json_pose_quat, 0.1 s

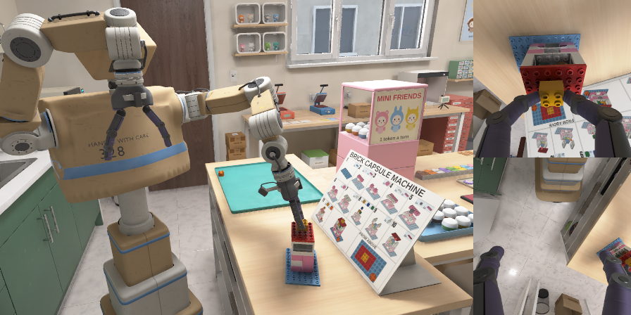R 342 -55 419, 0 0 -100, 0 100 0, 126, tips 0 -74 146, 0 74 147. L 524 322 149, 23 23 -95, -70 72 0, 26, tips 0 21 146, 0 -21 146. Base. Camera 1053 -289 629, -76 56 -33, 60 80 -4
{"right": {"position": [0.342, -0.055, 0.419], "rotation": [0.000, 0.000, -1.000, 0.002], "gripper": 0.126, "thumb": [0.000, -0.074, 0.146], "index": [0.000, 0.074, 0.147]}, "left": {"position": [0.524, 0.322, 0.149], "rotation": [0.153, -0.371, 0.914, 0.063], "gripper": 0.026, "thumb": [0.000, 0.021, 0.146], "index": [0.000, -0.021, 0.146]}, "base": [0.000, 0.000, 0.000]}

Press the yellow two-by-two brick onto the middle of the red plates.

{"left": {"position": [0.524, 0.323, 0.148], "gripper": 0.011, "thumb": [0.000, 0.006, 0.140], "index": [0.000, 0.000, 0.138]}}
